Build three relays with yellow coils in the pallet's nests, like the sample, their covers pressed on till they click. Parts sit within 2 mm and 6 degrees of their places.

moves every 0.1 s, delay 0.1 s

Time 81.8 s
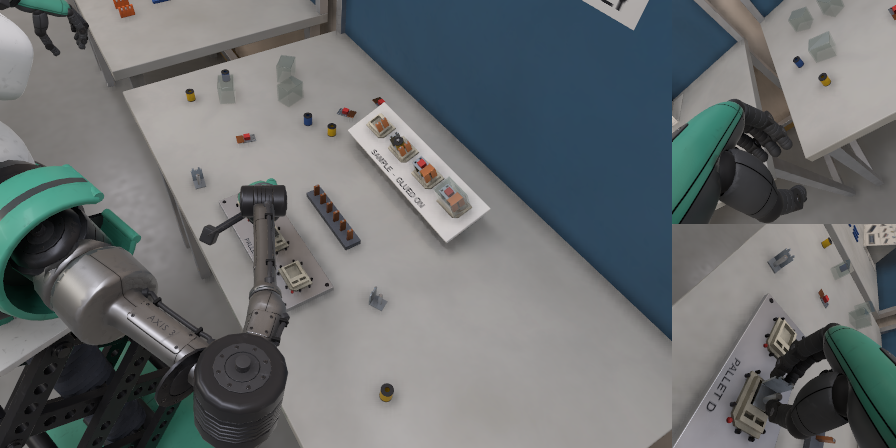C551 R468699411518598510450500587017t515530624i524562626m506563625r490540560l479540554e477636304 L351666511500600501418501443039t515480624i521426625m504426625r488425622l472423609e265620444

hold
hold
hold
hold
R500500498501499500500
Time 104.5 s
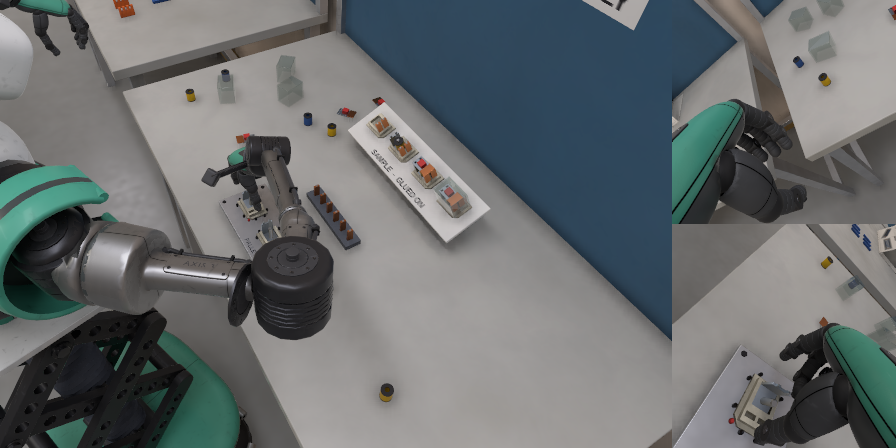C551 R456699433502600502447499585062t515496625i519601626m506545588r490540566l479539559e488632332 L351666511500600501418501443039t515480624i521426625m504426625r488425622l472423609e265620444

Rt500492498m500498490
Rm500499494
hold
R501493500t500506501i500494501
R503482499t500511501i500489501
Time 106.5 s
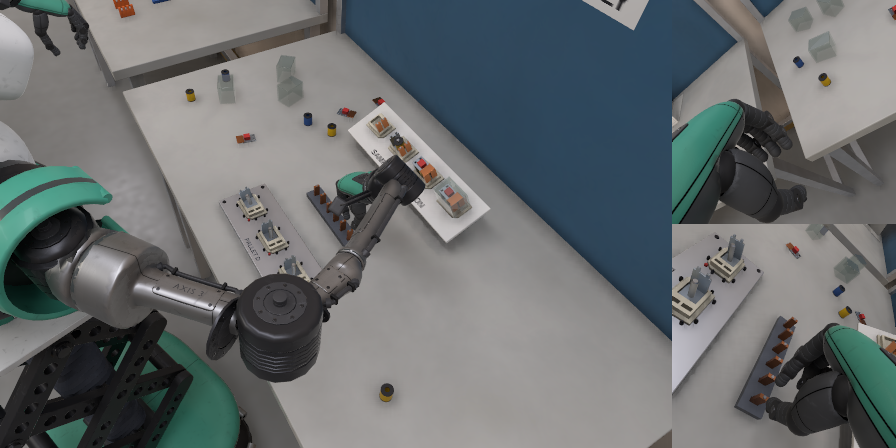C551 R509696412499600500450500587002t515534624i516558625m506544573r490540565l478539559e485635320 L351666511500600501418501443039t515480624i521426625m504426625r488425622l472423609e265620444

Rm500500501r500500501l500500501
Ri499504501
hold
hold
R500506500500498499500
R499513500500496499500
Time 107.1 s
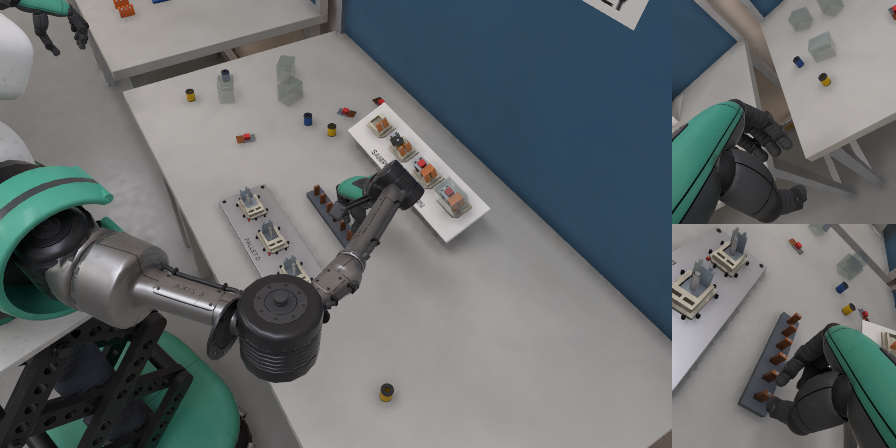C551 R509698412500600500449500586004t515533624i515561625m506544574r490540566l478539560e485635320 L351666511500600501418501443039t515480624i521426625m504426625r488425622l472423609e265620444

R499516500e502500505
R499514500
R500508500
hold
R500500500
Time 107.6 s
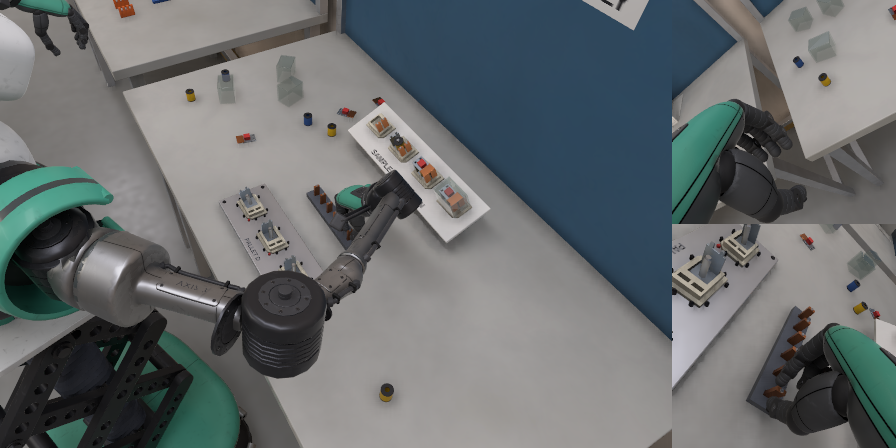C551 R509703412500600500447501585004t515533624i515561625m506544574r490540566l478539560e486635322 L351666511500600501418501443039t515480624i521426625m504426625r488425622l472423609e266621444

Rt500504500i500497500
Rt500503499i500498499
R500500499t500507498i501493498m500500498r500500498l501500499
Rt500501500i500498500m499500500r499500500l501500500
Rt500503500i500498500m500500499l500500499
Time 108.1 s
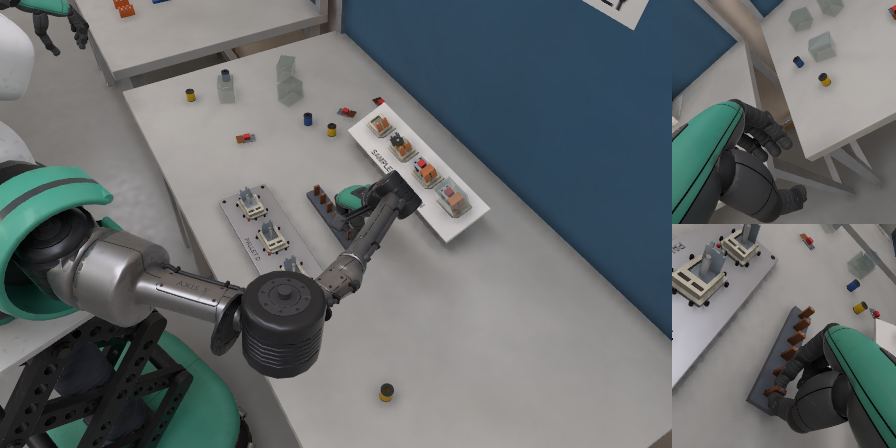C551 R509704411500600500447501585000t515538623i516556625m506544573r490540565l479539559e486635322 L351666511500600501418501443039t515480624i521426625m504426625r488425622l472423609e266621444

Rt501506498i501494498m500500498r500500498l500500498
Rt501510497i502490497m500500497
Rm500500497r500500497l501501497
R500500501i501492497m500500497r500500497
R500500500t501509497i501491497m500500497r500500497l501501498
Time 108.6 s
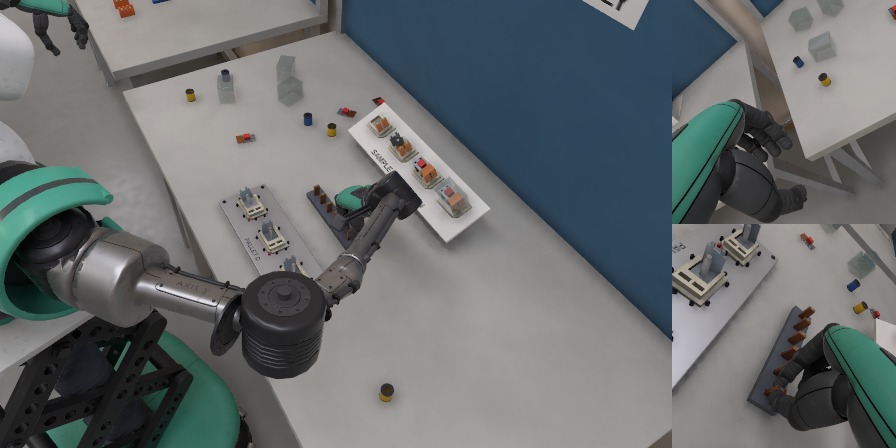C551 R509704412500600500447501585000t515539624i517554625m506544570r490540562l479540556e486635322 L351666511500600501418501443039t515480624i521426625m504426625r488425622l472423609e266621444

R500499500m500500497r500500497l500500498
R500495499t501510497m500500497r500500497l500500498
R501490500
R501486500m500500497r500501497l500501498
R501484500
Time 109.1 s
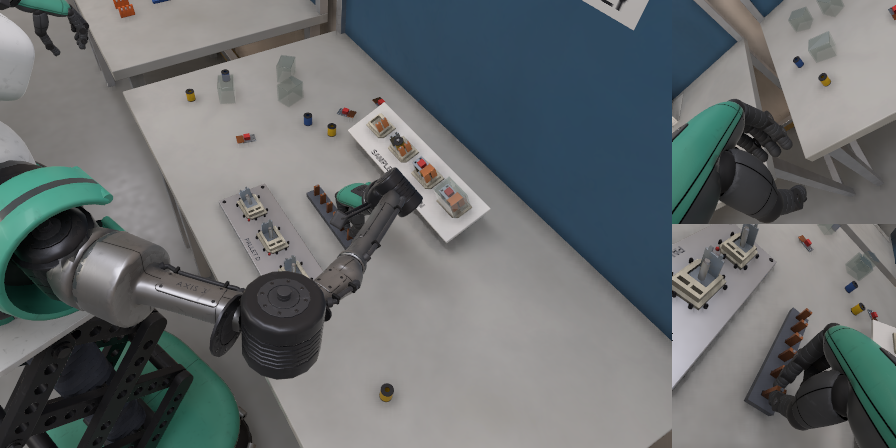C551 R509700411500600500447501585000t515539624i516555625m506544565r490541558l478541553e486635321 L351666511500600501418501443039t515480624i521426625m504426625r488425622l472423609e266621444

R500489500t501508497i502492497m500500497l500501498
R500495500t501507497i501493497m500501498r500501499
Rt501507498l500501499
Rr500501499
Rt501509497i501492497r499501499
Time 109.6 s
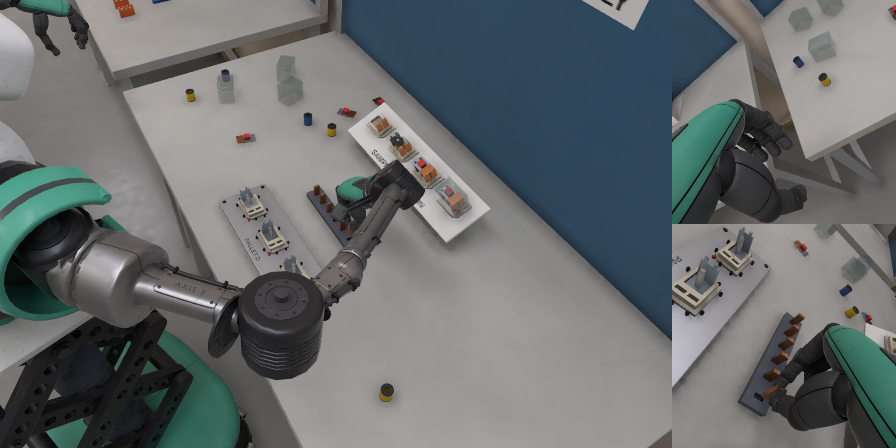C551 R509698412500600500447501585000t515539624i516555625m506545563r490542556l478542551e486634321 L351666511500600501418501443039t515480624i521426625m504426625r488425622l472423609e266621444

R499493498t501510497r499501499
R497481496i501491497
R491475489501501501500r500501500
R482478477501502501500
R474485465502503501500
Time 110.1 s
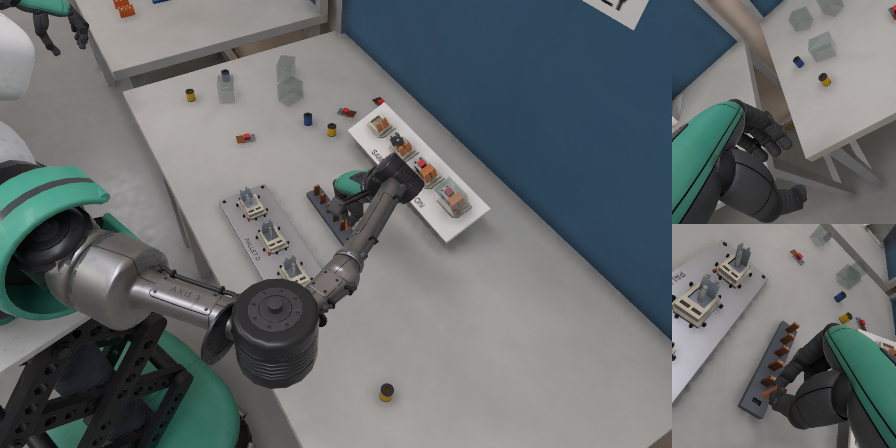C551 R506690407500600500448500585000t515540624i516555625m506545563r490543556l478542551e483634314 L351666512500600501418501443039t515480624i521426625m504426625r488425622l472423609e266621444

R469490458502504501500t501507497i501492497
R467494456502505502500t501506498i501493498
R466497458502505502500i501494498
R470504466502503502500t501507498i501493497e466509464
R477514477501502502500e475508476
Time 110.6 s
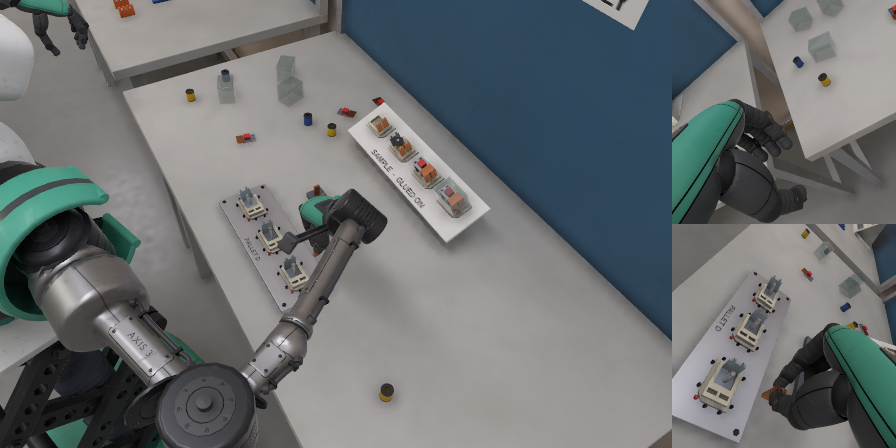C551 R490687387499600505455495589000t515539624i516555625m506545563r490543556l478542551e466637291 L351666511501600501418501443039t515480624i521426625m504426625r488425622l472423609e266621444

R487521488t501506498i501494498
R495521496t501509497i501492497
R500518500i501491497
R501513501
R500508501t502509497
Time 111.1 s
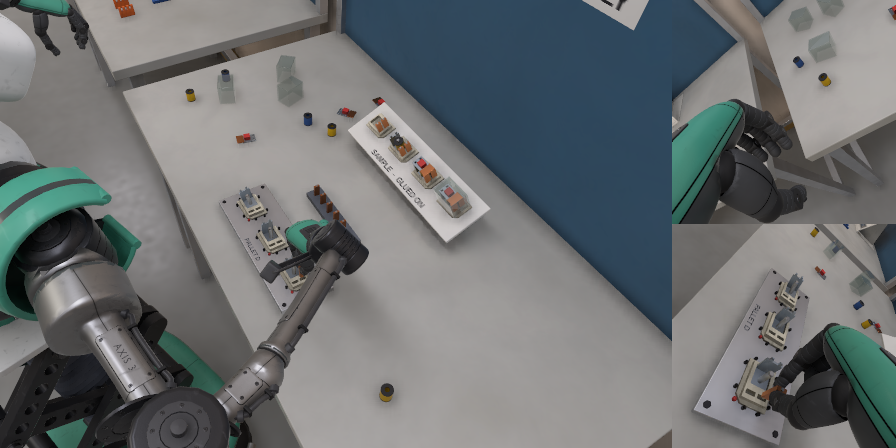C551 R487697384497600505455494589000t515539624i516555625m506545563r490543556l478542551e463638289 L351666511500600501418501443039t515480624i521426625m504426625r488425622l472423609e266621444

hold
hold
Rt501509497
Rt501508497
Ri501492497
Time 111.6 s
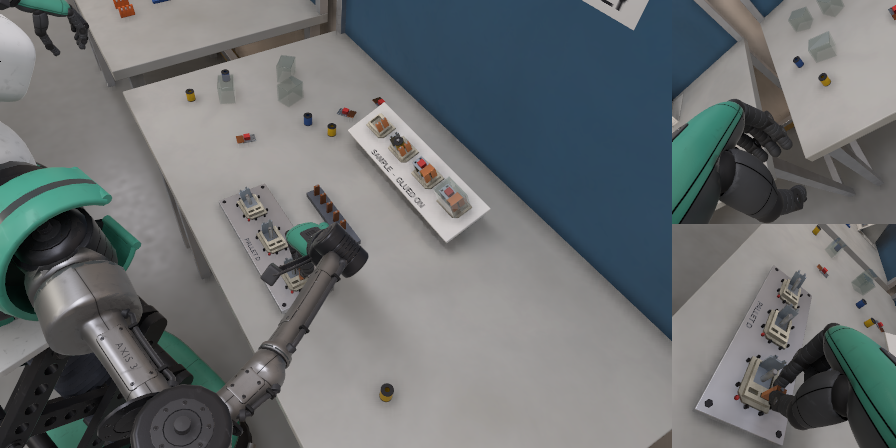C551 R486698384497600505455494589000t515539624i516555625m506545563r490543556l478542551e463638289 L351666511500600501418501443039t515480624i521426625m504426625r488425622l472423609e266621444

R500500500502501499500
R499501500504501497500
R499501500t501509497i501491496
R500501500502501499500
R500501500t501510497
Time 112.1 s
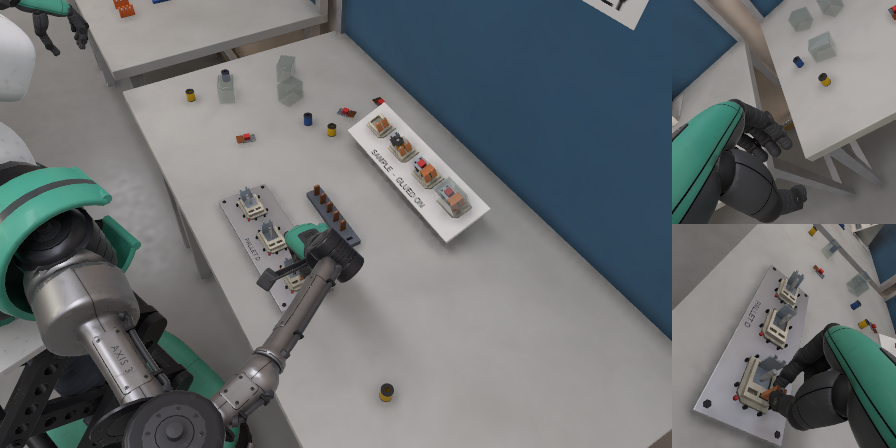C551 R486698385500600509456492590000t515539624i516554625m506545563r490543556l478542551e461638287 L351666511500600501418501443039t515480624i521426625m504426625r488425622l472423609e266621444

R499502500
R499502501
R500503501
R500502500
hold
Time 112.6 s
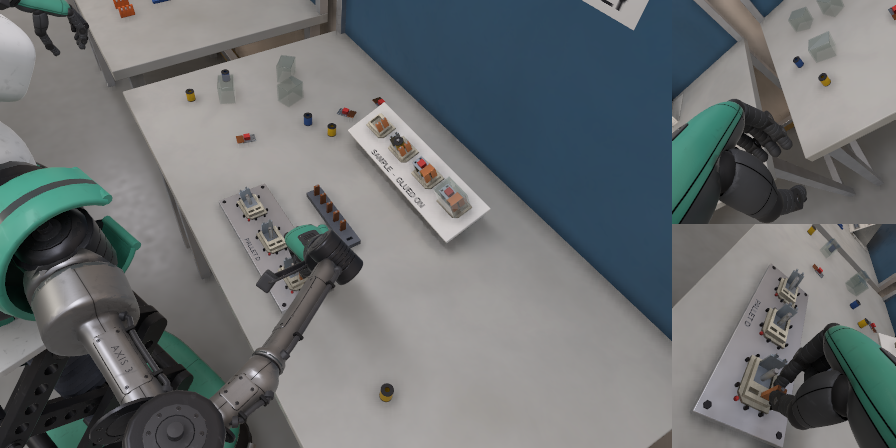C551 R486699385500600509457492590000t515540624i516555625m506545563r490543556l478542551e461638287 L351666511500600501418501443039t515480624i521426625m504426625r488425622l472423609e266621444

hold
hold
R500501500
R500503500
hold
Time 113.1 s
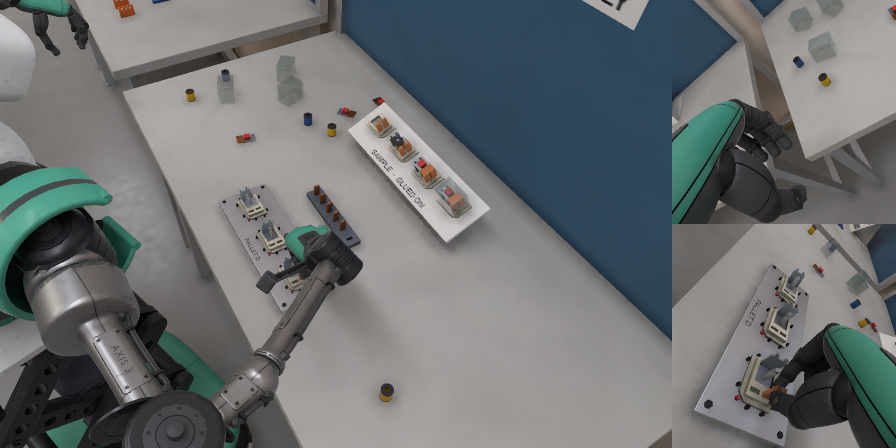C551 R486700385500600509457492590000t515540624i516555625m506545563r490543556l478542551e461638287 L351666511500600501418501443039t515480624i521426625m504426625r488425622l472423609e266621444

R500502500t501507498i501493498
Rt500502499i500498499
Rt500499500i500501500
Rt500499500i500501500
Rt500498500i500502500
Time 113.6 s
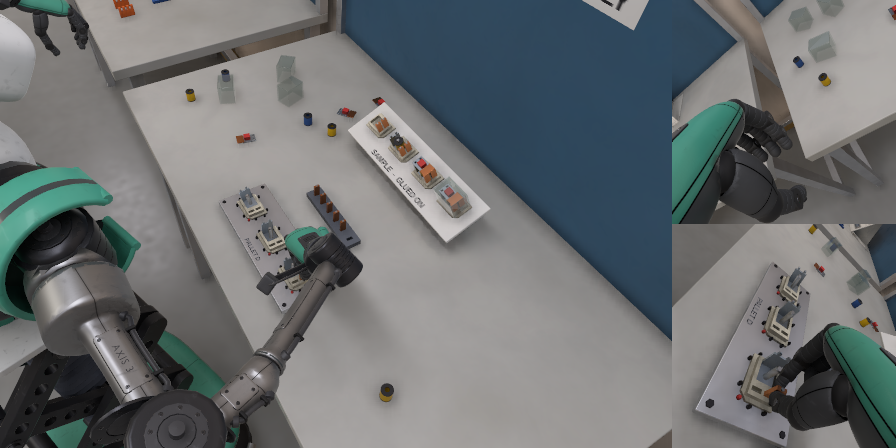C551 R486700385500600509457492590000t515538624i516556625m506545563r490543556l478542551e461638287 L351666511500600501418501443039t515480624i521426625m504426625r488425622l472423609e266621444

Rt500498500
Ri499502500
Rt500497500m500500502r500499502l500499501
Ri499502500m500501504r500500504l501498505
Rt501497500m500499505r500499505l500499503
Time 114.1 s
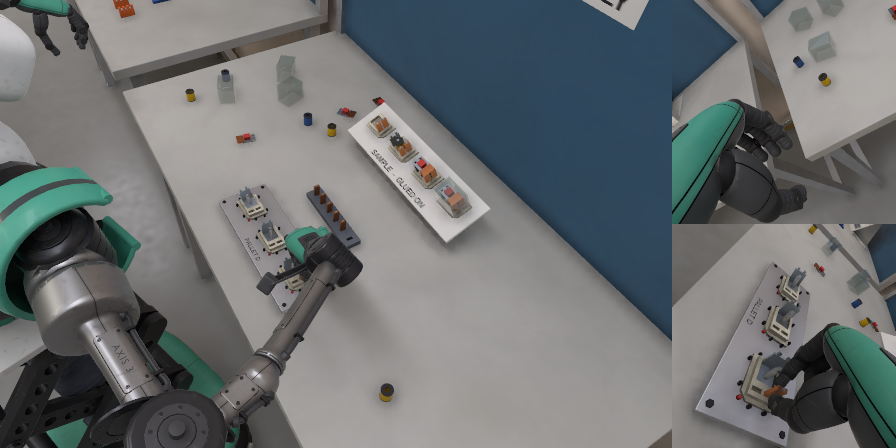C551 R486700385500600509457492590002t515535624i516559625m506545565r490542558l478541553e461638287 L351666511500600501418501443039t515480624i521426625m504426625r488425622l472423609e266621444

R500497500i500501500m500498508r500499503l501499505
R501487500t500499500m500498505r500497504l501499504
R502476504m500499504
R502476520499499500500i500501500m500500502r500499503l500500502
R502484537498498500500t500499500m500500503r500500503l500500502
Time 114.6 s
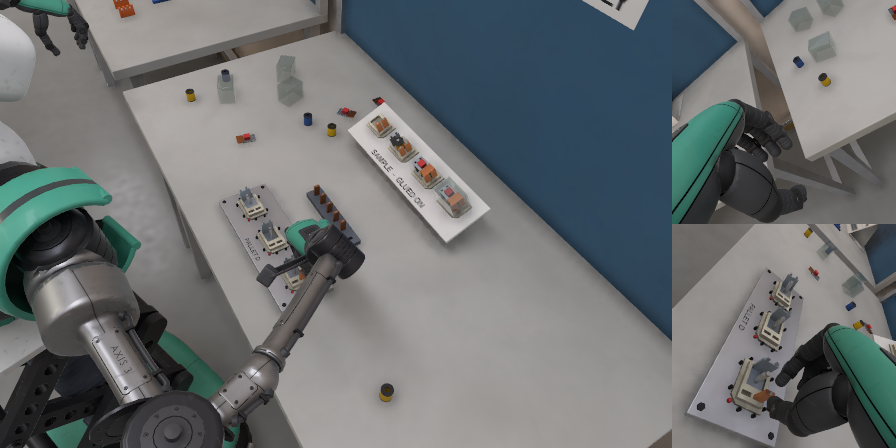C551 R487693387500600509456492590003t515533624i516560625m506543572r490540564l479539558e463638289 L351666511500600501418501443039t515480624i521426625m504426625r488425622l472423609e266621444

R504493550497498500500t500503499i500497499m500501501r500501502l500500501
R505498554498498500500t500500501i500500501m500501501
R504500553498498499500t500502500i500499500e535492547
R504499552498498499500t501506499i501495499m500500498r500500498l500500498e530489548
R504499553498498499500t500499500i499500500m500499500r500500501l501500500
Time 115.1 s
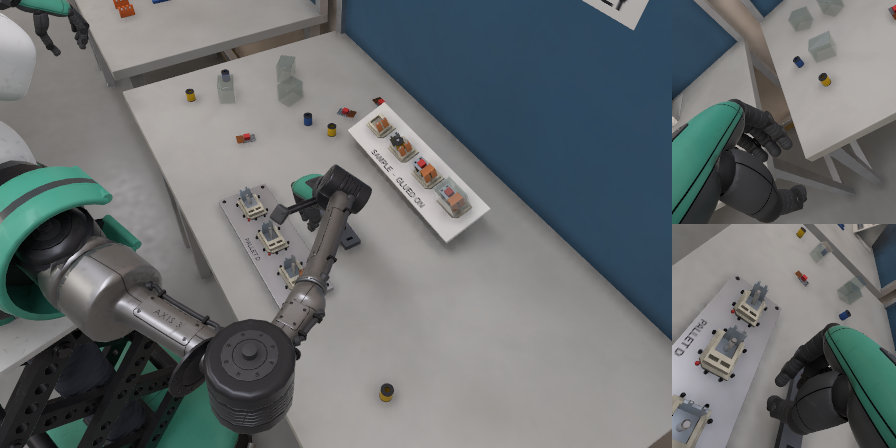C551 R489691413500600504453496588001t515536624i516558625m506544574r490540565l478539559e481634311 L351666512500600501418501443039t515480624i521426625m504426625r488425622l472423609e265620444

R504500555498498500500m500500501r500500501
R505500555498498500500i499503501l500500501
R507501552498498499500
R506508540499499499500
R504515526
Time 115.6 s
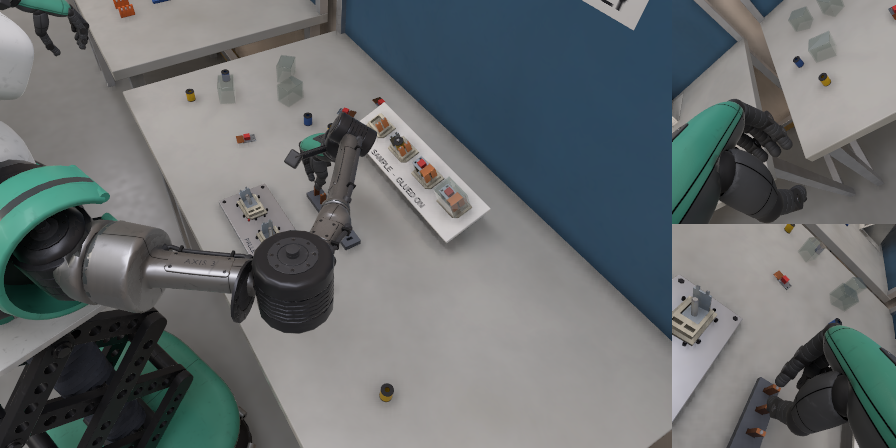C551 R491692439499600499450500586004t515533624i516560626m507544575r490540566l478539560e489632338 L351666512500600501418501443039t515480624i521426625m504426625r488425622l472423609e265620444

R502516511500500500500e501502514
R501512503
R500506500
hold
hold
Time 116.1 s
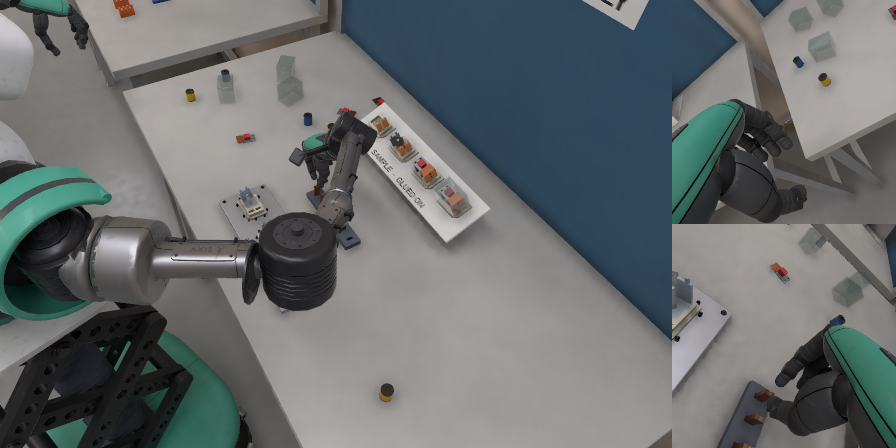C551 R492698442499600499450500586004t515533624i516560626m506544575r490540566l478539560e490633342 L351666511500600501418501443039t515480624i521426625m504426625r488425622l472423609e265620444

hold
R499506499
R499512499500500499500
R499515500
R500512501
R500508501
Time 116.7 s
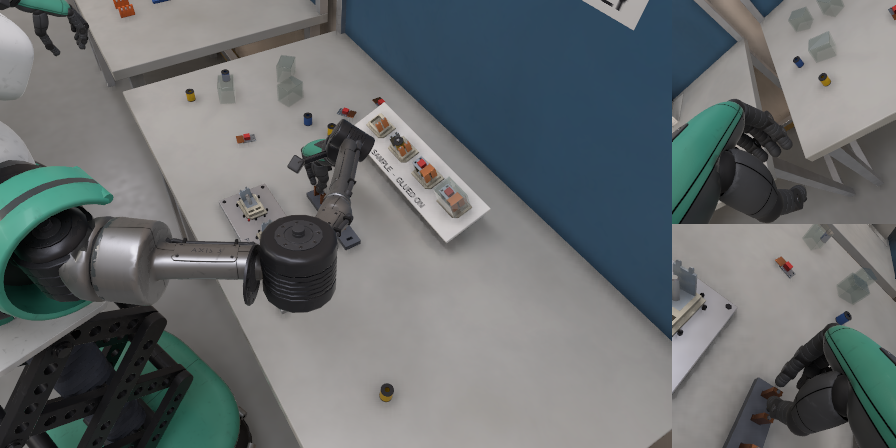C551 R491703442500600499450501586004t515533624i516560626m506544575r490540566l478539560e490635343 L351666511500600501418501443039t515480624i521426625m504426625r488425622l472423609e265620444

hold
hold
Rt500502500i500497500
Rt500505500i501496500
Rt500501500i500499500
Rt500505499i501494498m500500499r500500499l501500499
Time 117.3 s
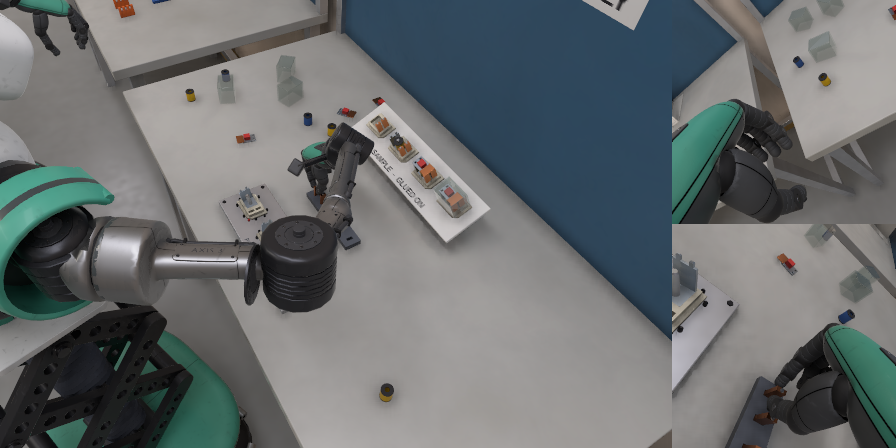C551 R491703442500600499450501586000t515536624i516557626m506544575r490540566l478539560e490635343 L351666511500600501418501443039t515480624i521426625m504426625r488425622l472423609e266620444

R500499500t500501500i500499500m499500500r500499500l501500500
Rt500502499i500497499r500500499
Rt501506498i501494498m500500498r500500498l500500499
Rt501510497i502489496m501500497r500500497l500500497
R500499500i502491497r500500497
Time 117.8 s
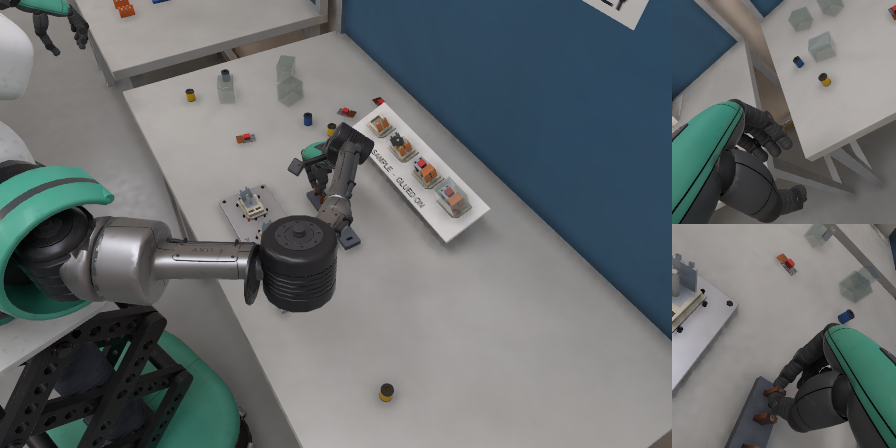C551 R491703442500600499450501586000t515538623i516554625m506544573r490540565l479539559e490635343 L351666511500600501418501443039t515480624i521426625m504426625r488425622l472423609e266620444

R500495500m500500497r500500497l501500497
R499490500t501509497i501491497m500500497r500500497
R499485500m500500497r500500497l501501498
R499484501m500500497r500500497l500500498
R500489501
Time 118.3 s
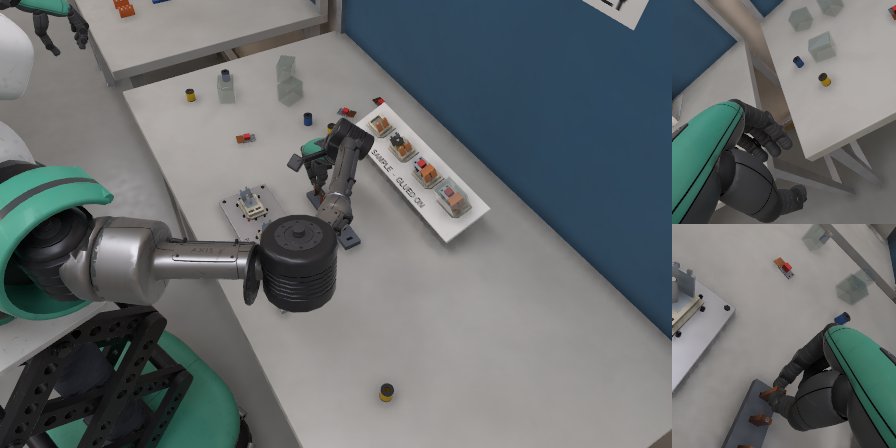C551 R491698442500600500450501586000t515539624i516554625m507544568r490540560l479540554e490634342 L351666511500600501418501443039t515480624i521426625m504426625r488425622l472423609e266620444

Rm500500497r500501497l500500498
hold
Rm500500497l500501498
hold
R497492499m500501498r499501499l500501499
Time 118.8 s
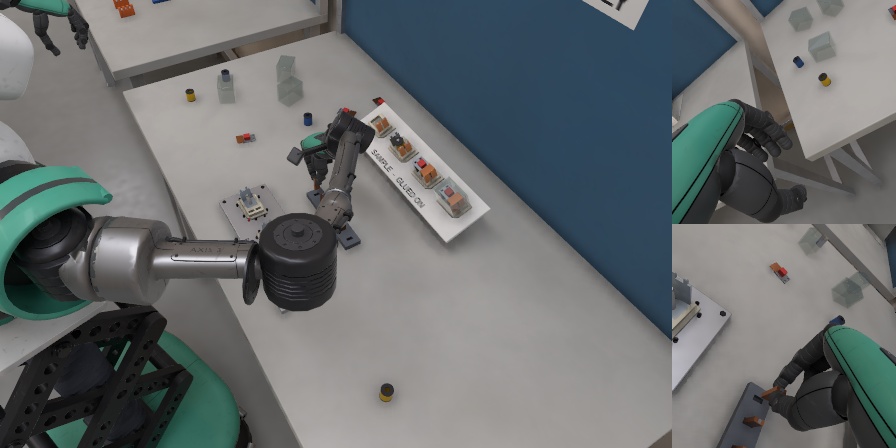C551 R491697442500600499450501586000t515539624i516554625m507544564r490541557l479541552e490633342 L351666511500600501418501443039t515480624i521426625m504426625r488425622l472423609e266620444

R493479497e499490492
R481473490501501500500e498487482
R465478481502502501500t501508498r500502499l500501500
R453487475502503502500
R449492474502503502500i501492497
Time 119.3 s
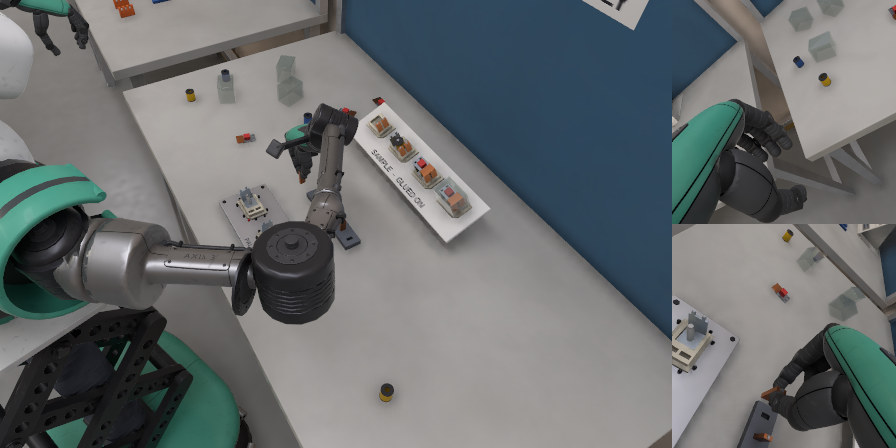C551 R479688436500600502452498588000t515538624i516554625m507545563r490543556l478542551e488630332 L351666511500600501418501443039t515480624i521426625m504426625r488425622l472423609e265620444

R452498476502503501500t501507497i501493497
R457506480502502501500t501506498i501494498
R469513486501502501500t501505498i501495498r500500501
R484519494t501507498i501493498
R495520499t501509497i501491497e501501504
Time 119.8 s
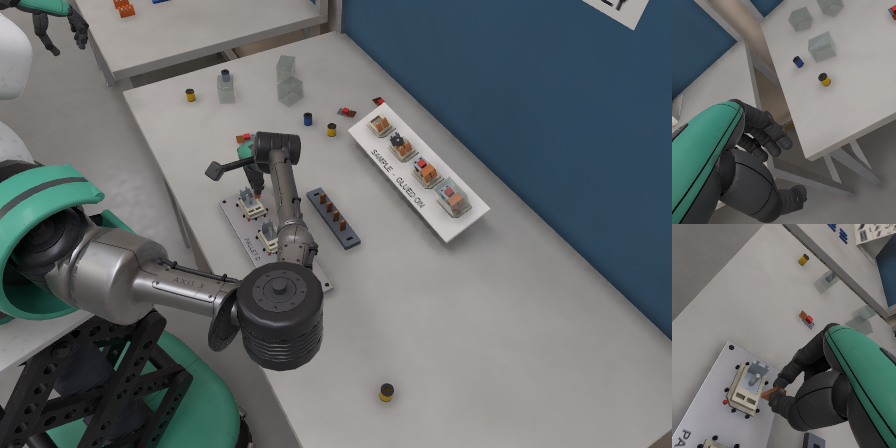C551 R461692427499600504455495589000t515538624i516554625m507545563r490543556l478542551e486632322 L351666511500600501418501443039t515480624i521426625m504426625r488425622l472423609e265620444

R500517502t501510497
R501510502
Rt501508498i501492497r500500499
Rt501507498i501493498
Rt501505498i501494498
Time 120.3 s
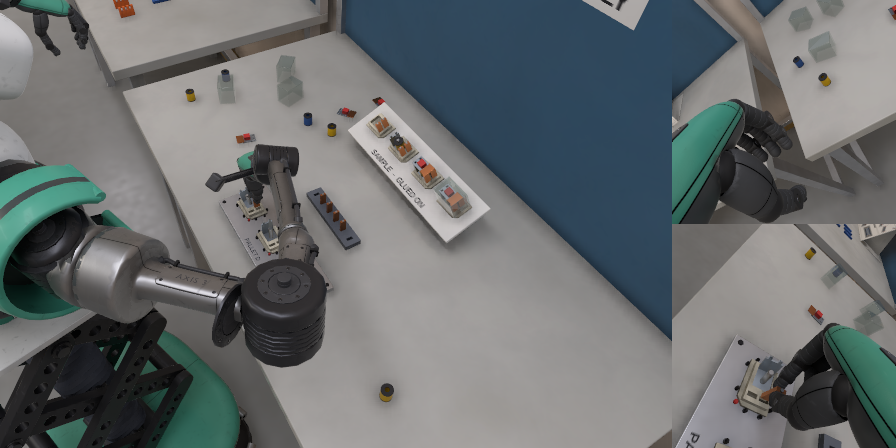C551 R460696428498600504455495589000t515539624i516554625m507545563r490543556l478542551e486632324 L351666511500600501418501443039t515480624i521426625m504426625r488425622l472423609e265620444

Rt501504499i501496499m500499501r500500501l501499501
Rt501502499i500498499m500499503r500499503l501499502
R501501500500499501500m500499504r500499504l501499503
R502502500501499501500t501501500i500499500m500500504r500499504l501499503
R503502500t501503499i501497499m500500503r500499503l500499503
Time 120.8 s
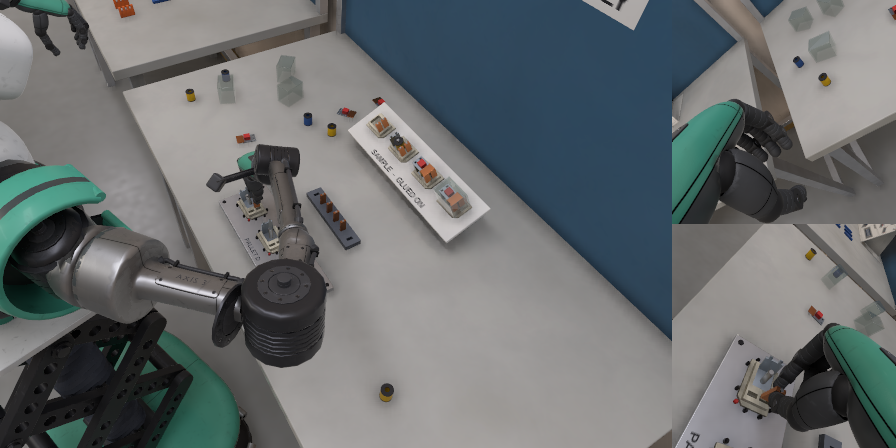C551 R461697428497600505455495589000t515538624i516555626m507544567r490542560l479541554e486632324 L351666511500600501418501443039t515480624i521426625m504426625r488425622l472423609e265620444

R502501500t501508498i501492497m500500501r500499500l500500501
R501502500t501506498i501494497m500500498r500500498l500500498
R500504500i501495498
R500505499t501506498i501494498m500500498r500501498l500501498
R500505499t501509497i502491497m500500498r500501498
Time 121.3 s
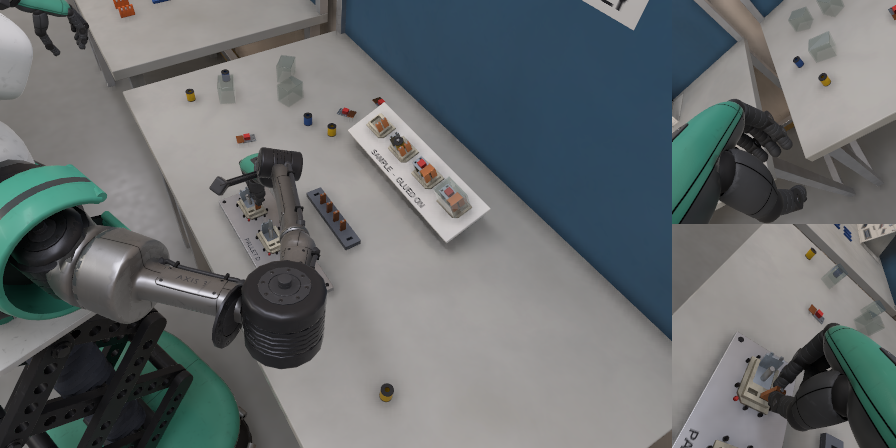C551 R461699428497600505455494589000t516538624i517554625m507544566r490542559l478540553e486633324 L351666511500600501418501443039t515480624i521426625m504426625r488425622l472423609e265620444

Rt501510497i502490497m500501498l500501498
Ri501490496m500501498r499501498
Rm500501498
Rt501508498i501491497
Rt501507498i501493498
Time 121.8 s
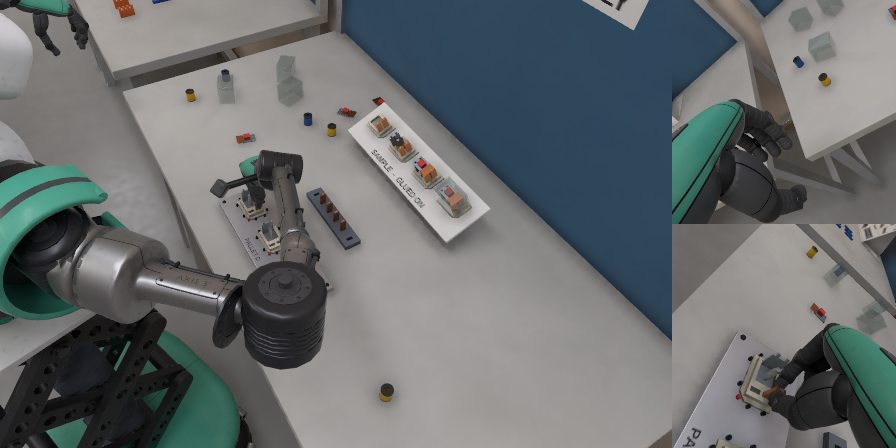C551 R461699428497600505455494589000t515539624i516554625m507545563r490543556l478541551e486633324 L351666511500600501418501443039t515480624i521426625m504426625r488425622l472423609e265620444

R500500500t501506498i501494498
R501502501t501505498i501495498m500499501
R501503501t501503499i501496499m500499502r500500501l501500501
Rt500502499i500498499m500499503r500499503l501499502
R500501500t500501500i500499500m500500501r500500501l500500501
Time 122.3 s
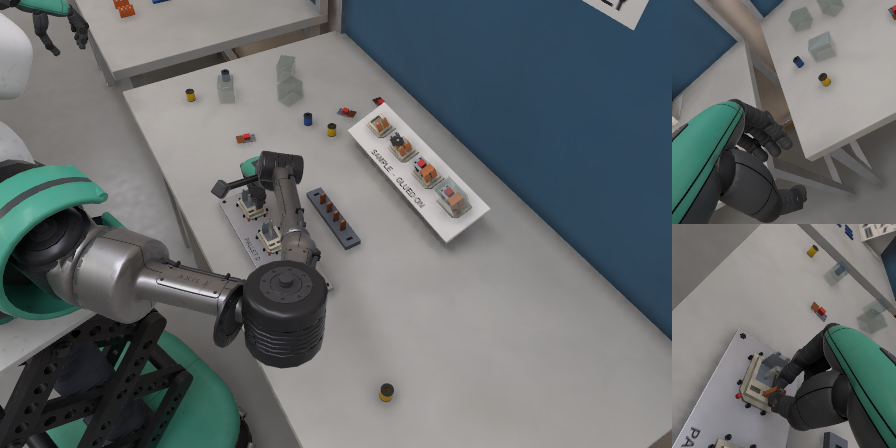C551 R462700428497600505455494589000t515538624i516554625m507544565r490542558l479541553e486633324 L351666511500600501418501443039t515480624i521426625m504426625r488425622l472423609e265620444

Rt500501500i500499500m500501498r500500499l500500499
Rt500499500i500501500m500500498
Rt500499500m500500499l500500499
Rt500498500i500502500
Rt500497500i499503500
